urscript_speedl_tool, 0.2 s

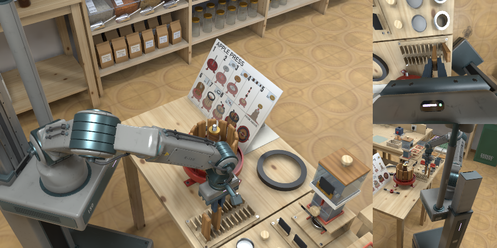R 90 996 666, 0 100 0, -85 0 -53, 11. Base. Camera 1936, 0 70 72, 100 0 0

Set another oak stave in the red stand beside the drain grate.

speedl(in_tool([-0.072, -0.065, -0.151, 0.01, 0.00, 0.63]), a=5)
rq_move(255)
set_base([0.000, 0.000, 0.00])
